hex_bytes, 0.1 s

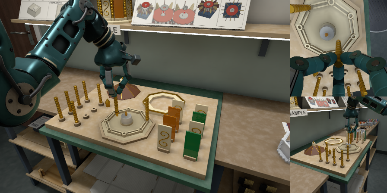R -101 270 519, -1 100 0, -91 -1 -42, 7, tips 0 -12 151, 10 6 152, -10 6 152. Base. Camera 1242, -1 49 87, 100 1 0

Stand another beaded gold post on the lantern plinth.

8D07498128057FB824FFF800800800800800800800800800800800800
